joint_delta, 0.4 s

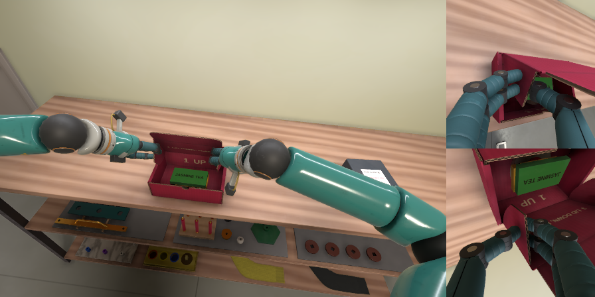R joints 98 72 -55 121 64 -63 -9, 578 -97 136, 58 39 -71, -10 91 41, 0, tips 0 -8 144, 12 7 147, -12 7 146. L joints 118 77 -82 120 -111 48 -7, 584 94 138, 56 -42 -71, -13 -90 42, 0, tips 0 10 146, 12 -6 145, -12 -8 147. Torso joints 352. Base. Camera 174 -112 578, 71 2 -70, 9 -99 6

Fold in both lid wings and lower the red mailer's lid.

R355515499600187592596500t500512495i500483491m500489495 L355524518605108446694500t500484493i500508498m500514494 T501 B500500500
